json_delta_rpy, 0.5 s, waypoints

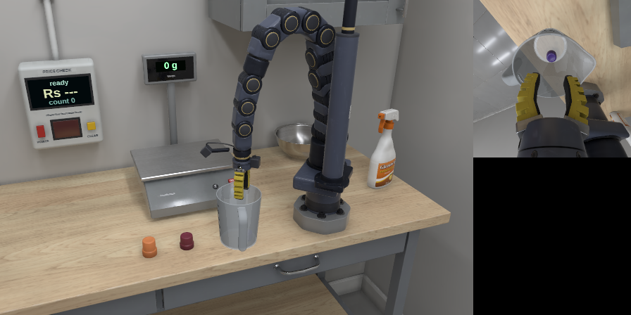R 171 196 160, -1 -2 -100, 16 -99 2, 39. Camera -245 1134 721, 38 -82 -42, -91 -42 1

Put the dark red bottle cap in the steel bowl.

{"arm": {"position": {"x": 76.4, "y": 27.3, "z": 27.9}, "rotation": {"roll": 0.3, "pitch": -0.3, "yaw": -13.8}, "grip": 0.73}}
